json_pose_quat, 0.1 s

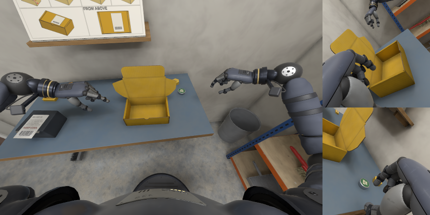R 526 -269 992, 20 37 -91, 43 80 42, 21, tips 15 22 124, 16 72 126, 6 44 75, -10 40 66, -21 39 60. L 425 270 991, 9 -41 -91, -19 89 -42, 55, tips 15 1 124, 15 -94 126, 6 -44 74, -10 -40 66, -22 -39 60. Base. Head 0 52. Camera 130 0 1353, 61 0 -79, 0 -100 0
{"right": {"position": [0.526, -0.269, 0.992], "rotation": [0.052, 0.238, 0.947, 0.209], "gripper": 0.021, "thumb": [0.015, 0.022, 0.124], "index": [0.016, 0.072, 0.126], "middle": [0.006, 0.044, 0.075], "ring": [-0.010, 0.040, 0.066], "little": [-0.021, 0.039, 0.060]}, "left": {"position": [0.425, 0.270, 0.991], "rotation": [0.021, -0.104, 0.971, -0.214], "gripper": 0.055, "thumb": [0.015, 0.001, 0.124], "index": [0.015, -0.094, 0.126], "middle": [0.006, -0.044, 0.074], "ring": [-0.010, -0.040, 0.066], "little": [-0.022, -0.039, 0.060]}, "base": [0.000, 0.000, 0.000], "head": [0.000, 0.906]}

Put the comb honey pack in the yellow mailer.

{"right": {"position": [0.523, -0.269, 0.994], "rotation": [0.054, 0.238, 0.947, 0.210], "gripper": 0.022, "index": [0.015, 0.073, 0.125], "middle": [0.006, 0.044, 0.074], "ring": [-0.010, 0.040, 0.065]}, "left": {"position": [0.421, 0.271, 0.993], "rotation": [0.024, -0.104, 0.971, -0.214], "gripper": 0.054, "little": [-0.021, -0.040, 0.060]}, "base": [0.025, -0.001, -0.047], "head": [0.001, 0.906]}
